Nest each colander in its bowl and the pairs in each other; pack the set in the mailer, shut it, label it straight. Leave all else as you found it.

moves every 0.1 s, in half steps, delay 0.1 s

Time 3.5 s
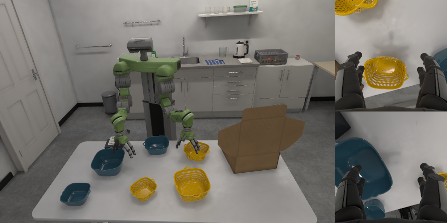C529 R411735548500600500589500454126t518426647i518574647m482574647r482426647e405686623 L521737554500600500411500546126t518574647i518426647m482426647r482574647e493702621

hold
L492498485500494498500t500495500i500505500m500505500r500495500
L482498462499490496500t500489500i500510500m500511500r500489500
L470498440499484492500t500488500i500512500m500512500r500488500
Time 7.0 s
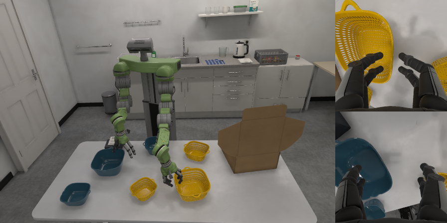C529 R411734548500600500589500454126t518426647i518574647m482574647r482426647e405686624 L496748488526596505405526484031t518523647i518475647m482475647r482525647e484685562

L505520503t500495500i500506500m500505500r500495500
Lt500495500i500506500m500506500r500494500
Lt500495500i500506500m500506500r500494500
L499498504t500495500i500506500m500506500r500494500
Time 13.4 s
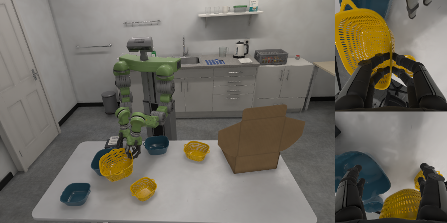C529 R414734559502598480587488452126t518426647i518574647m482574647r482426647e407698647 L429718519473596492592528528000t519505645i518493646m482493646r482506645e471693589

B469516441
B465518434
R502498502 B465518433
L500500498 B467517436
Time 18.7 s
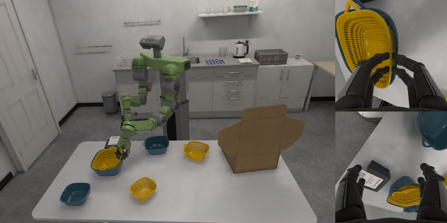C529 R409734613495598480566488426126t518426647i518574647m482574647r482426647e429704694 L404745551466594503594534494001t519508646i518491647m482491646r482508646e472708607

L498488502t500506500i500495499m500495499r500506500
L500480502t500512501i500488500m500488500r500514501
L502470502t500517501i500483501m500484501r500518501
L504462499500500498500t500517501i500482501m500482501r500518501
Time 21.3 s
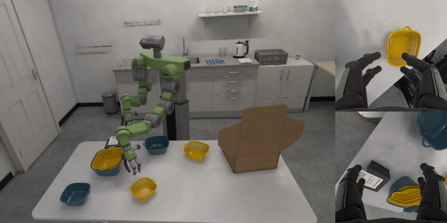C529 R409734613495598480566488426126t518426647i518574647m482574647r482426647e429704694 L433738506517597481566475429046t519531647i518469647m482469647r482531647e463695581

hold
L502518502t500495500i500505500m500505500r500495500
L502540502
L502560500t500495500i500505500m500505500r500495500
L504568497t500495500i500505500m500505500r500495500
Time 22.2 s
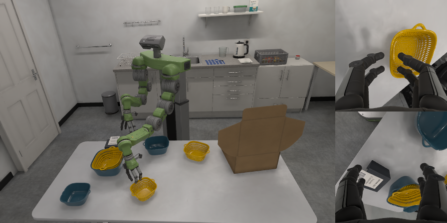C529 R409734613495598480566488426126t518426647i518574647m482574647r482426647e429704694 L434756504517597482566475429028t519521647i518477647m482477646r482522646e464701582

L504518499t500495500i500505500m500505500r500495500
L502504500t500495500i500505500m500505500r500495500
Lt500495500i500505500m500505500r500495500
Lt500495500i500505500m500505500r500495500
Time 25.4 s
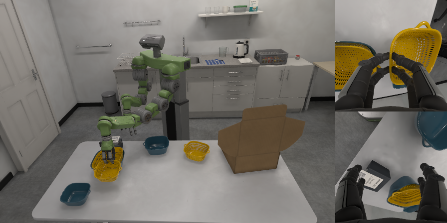C529 R409734613495598480566488426126t518426647i518574647m482574647r482426647e429705694 L396726515499598479496479402000t519505646i518493647m482494646r482506646e447685583

hold
L502496502
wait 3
B502499500
B510495500
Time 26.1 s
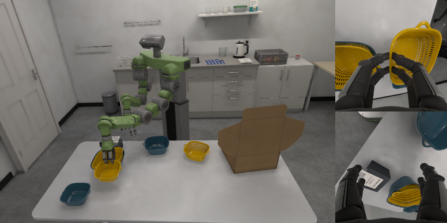C529 R409734613495598480566488426126t518426647i518574647m482574647r482426647e429705694 L396726515499598479496479402000t519505646i518493647m482494646r482506646e448685583

B521489500
B531484499
B539479498
B546476498
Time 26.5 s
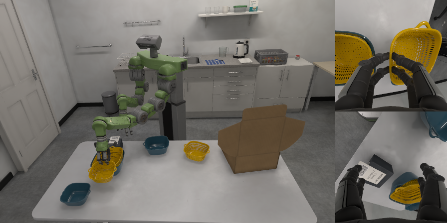C529 R398733611494598480566488426126t518426647i518574647m482574647r482426647e420705692 L386725513498598479496478402000t519505646i518493647m482494646r482506646e439685581

B550474499
B550474499
B547475499
R505498503500500500500 B543478499
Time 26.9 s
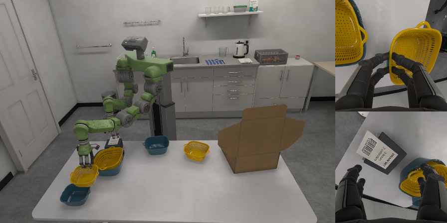C529 R371734604495598480565488425126t518426647i518574647m482574647r482426647e392705686 L358726506499598479496479402000t519505646i518493647m482494646r482506646e410685574

B537481499
B528486499
B518491499
hold
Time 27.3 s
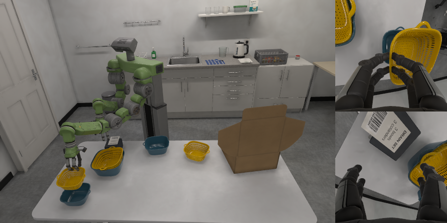C529 R357734601495598480565488425126t518426647i518574647m482574647r482426647e380704683 L344726503499598479495479402000t519505646i518493647m482494646r482506646e398685572

hold
hold
L500518502498502500500 B501500500
L488546500498504498500
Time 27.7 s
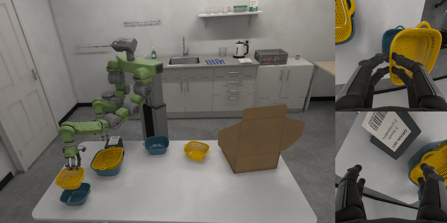C529 R358733602494598480565488425126t518426647i518574647m482574647r482426647e378704682 L344725503498598478495478403000t519505646i518493647m482494646r482506646e396686571

L484570501497504496500
L488578502498504498500i500526485m500522489
L499578504
L505566503
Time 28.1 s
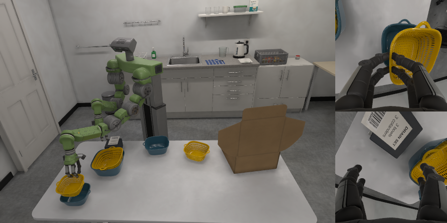C529 R356734601495598480565488425126t518426647i518574647m482574647r482426647e377704682 L341741503499597478492478403000t519505646i518493647m482494646r482506646e395689572

L505550503
L502534502498500500500
L500526502
L500522502
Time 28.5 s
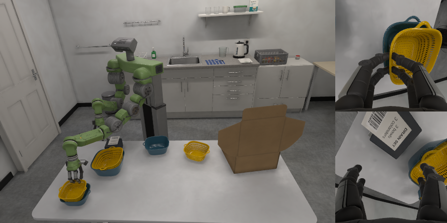C529 R357734601495598480565488425126t518426647i518574647m482574647r482426647e377704682 L341752503499597477492477403000t519505646i518493647m482494646r482506646e396693573

L501512504
hold
L503498504
hold
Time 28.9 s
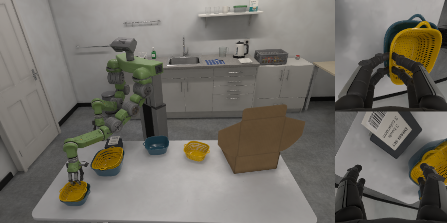C529 R357734601495598480565488425126t518426647i518574647m482574647r482426647e377704682 L341754503499597477492477403000t519505646i518493647m482494646r482506646e396694573

hold
L507498503
L513498506
L515496508
L515496508502500502500
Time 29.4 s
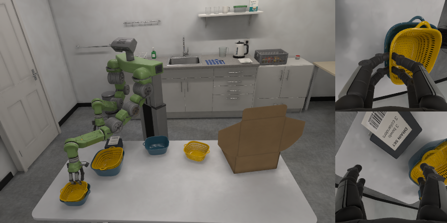C529 R357734601495598480565488425126t518426647i518574647m482574647r482426647e377704682 L342754503499597477492477403000t519505646i518493647m482494646r482506646e397695574

L511498504
hold
hold
hold
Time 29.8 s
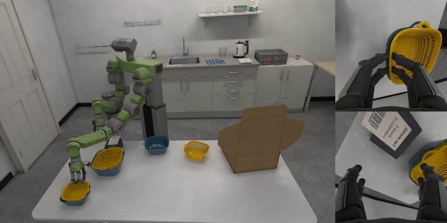C529 R357734601495598480565488425126t518426647i518574647m482574647r482426647e377704682 L345754504498598478492478403000t519505646i518493647m482494646r482506646e399697574

hold
L501496504
L499496504
hold
hold
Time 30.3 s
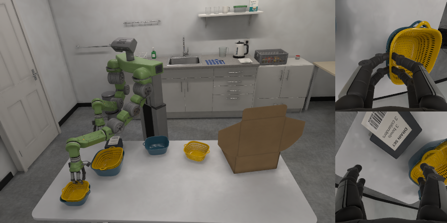C529 R357734601495598480565488425126t518426647i518574647m482574647r482426647e377704682 L344754504498598478492478403000t519505646i518493647m482494646r482506646e399697574

hold
Lt500490495i500514493m500511495r500488495
L502496500t500499500i500501500m500501500r500499500
Lt500501500i500499500m500499500r500501500
L502496500t500502500i500499500m500499500r500501500
Lt500502499i500498499m500498499r500501499
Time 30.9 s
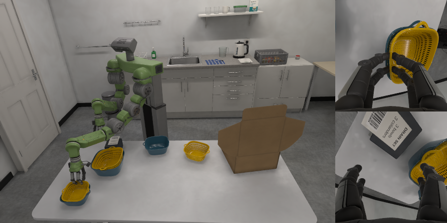C529 R357734601495598480565488425126t518426647i518574647m482574647r482426647e377704682 L344754504498598478492478403000t519507647i518491647m482492647r482508647e398697574

L500494500t500502499i500498499m500498499r500502499
L500488502t500509500i500491500m500491500r500509500
L500478502t500514500i500487500m500486500r500514500
L503470504t500517500i500483500m500482500r500518500
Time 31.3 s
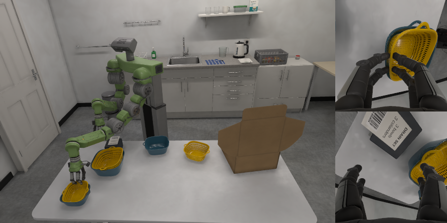C529 R357734601495598480565488425126t518426647i518574647m482574647r482426647e377704682 L344752503498598478492478403010t519513646i518487646m482487646r482513646e398696574

L503458504t500515500i500485500m500485500r500516500
L505440505
L515428506
L549438504500498500500
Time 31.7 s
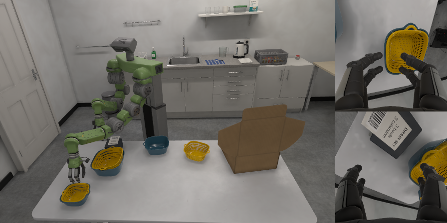C529 R357734601495598480565488425126t518426647i518574647m482574647r482426647e377704682 L345742504498597478492477403044t519530647i518471647m482471646r482530646e399694574

L582456503502496500500
L604474502502494500500
L609482499502494500500
L609488499502494500500
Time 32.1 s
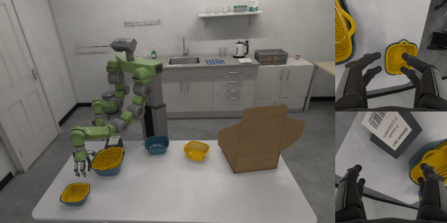C529 R357734601495598480565488425126t518426647i518574647m482574647r482426647e377704682 L359734504498597477494477403045t519531647i518470647m482470646r482531646e406699575

L607488499502492500500
L608488501502492500500e554522508
L609486501502494502500e552520506
Re500502498 L609488499502494500500e554510508
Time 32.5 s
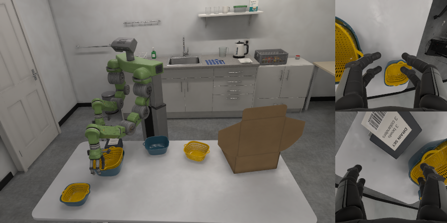C529 R357734601495598480565488425126t518426647i518574647m482574647r482426647e377705682 L385731504498598478500478402045t519531647i518470647m482470646r482531646e421706578

L609488499502494500500
L609488501500494500500
L608486501500494500500
L608486501502494500500
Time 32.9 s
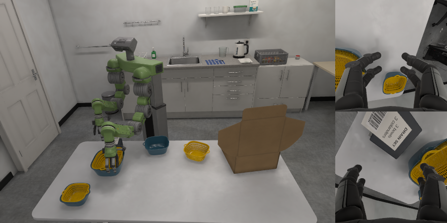C529 R357734601495598480565488425126t518426647i518574647m482574647r482426647e377705682 L409728503498598478504478403045t519531647i518470647m482470646r482531646e433706580

L605486499502492502500
L599488500
L591488500500494500500
L569490501
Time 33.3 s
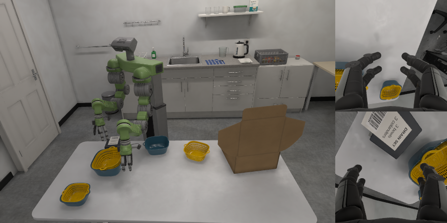C529 R357734601495598480565488425126t518426647i518574647m482574647r482426647e377705682 L431726503497598479509479403045t519531647i518470647m482470646r482531646e442705581

L549492502
L525496504
L507496503500498500500
hold
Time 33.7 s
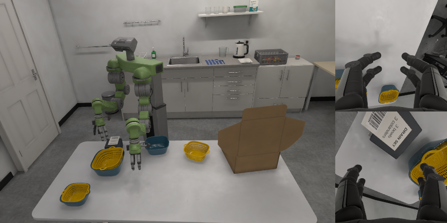C529 R357734601495598480565488425126t518426647i518574647m482574647r482426647e377705682 L440725503498598479510479403045t519531647i518470647m482470646r482531646e444705581

hold
B499500501
B493502509
B481507524
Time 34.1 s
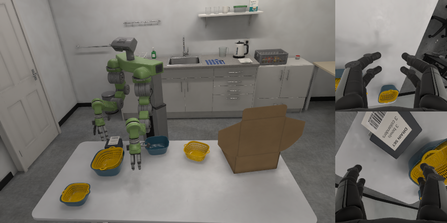C529 R357734601495598480565488425126t518426647i518574647m482574647r482426647e378705682 L440725503498598479511479403045t519531647i518470647m482470646r482531646e446705582

B467511540
B456515554
B448517563
B444518568
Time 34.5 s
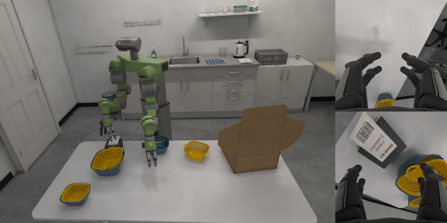C529 R377734599497598479573488433126t518426647i518574647m482574647r482426647e389705682 L469725510501598479521479404045t519531647i518470647m482470646r482531646e467705589

B445517567
B450515563
B459513552
B470510539
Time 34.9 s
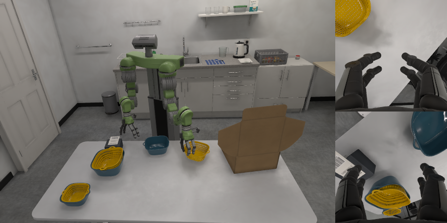C529 R420734602501598479586488450126t518426647i518574647m482574647r482426647e414705685 L530725535504598479542479412045t519531647i518470647m482470646r482531646e511705613

B483506522
B493503510
B495508514
B490518529
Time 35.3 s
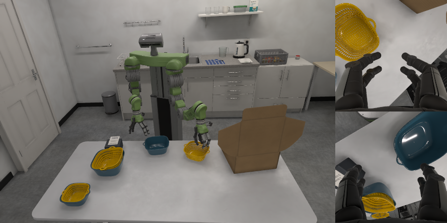C529 R431733604502598479589488455126t518426647i518574647m482574647r482426647e419705686 L545724545506598479547479414045t519531647i518470647m482470646r482531646e519705618

B483528546
L519502507 B478535558
B474540565
B473542568
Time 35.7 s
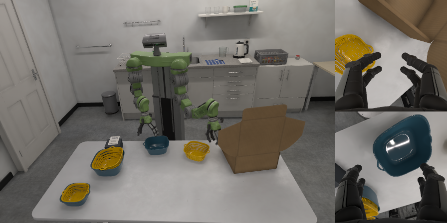C529 R454734600506598480593488466126t518426647i518574647m482574647r482426647e433705681 L574725555509598481557479421045t519531647i518470647m482470646r482531646e541705626

B474540567
B477535560
B481528549
B487520534
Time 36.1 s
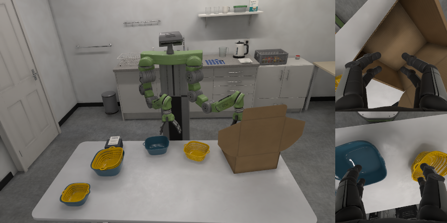C529 R496734603509598481598489485126t518426647i518574647m482574647r482426647e458705677 L622725582512598483572480433045t519531647i518470647m482470646r482531646e574705644

B494510518
hold
hold
hold
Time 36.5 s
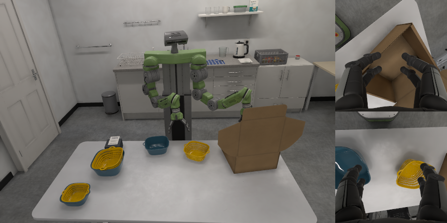C529 R508734606510598482599488492126t518426647i518574647m482574647r482426647e466705677 L636725593513598483576479438045t519531647i518470647m482470646r482531646e584705652

hold
hold
hold
hold
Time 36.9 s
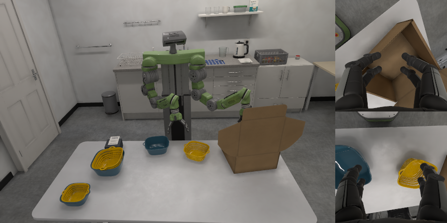C529 R507734605510598482599488492126t518426647i518574647m482574647r482426647e465705677 L635725592513598484576479438045t519531647i518470647m482470646r482531646e584705652

hold
R498500500500498500500
R516500497499488504500t500506500i500494500m500494500r500506500
R536500494500474510500t500512500i500489500m500489500r500511500
